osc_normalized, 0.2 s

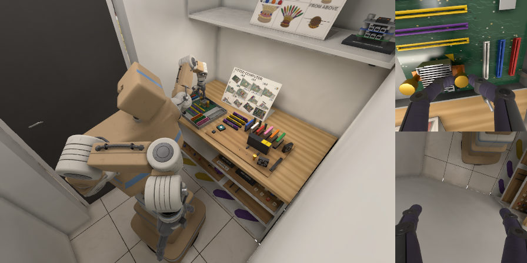R 404 -243 379, 0 0 -100, 0 100 0, 126, tips 0 -74 146, 0 74 147. L -146 758 70, -7 9 -99, -93 36 10, 19, tips 0 18 146, 0 -17 145. Base. Camera 560 -347 953, -40 59 -70, 84 54 -3

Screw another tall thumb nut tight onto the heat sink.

[0.000, 0.000, 0.000, 0.000, 0.000, 0.000, -1.00, 0.000, 0.000, 0.000, 0.000, 0.000, 0.000, 0.001, 0.003, 0.000, -0.033, 0.056, -0.644, 0.94, 0.000, 0.000, 0.000, 0.000, -0.004, 0.006, 0.000, 0.000, 0.000]
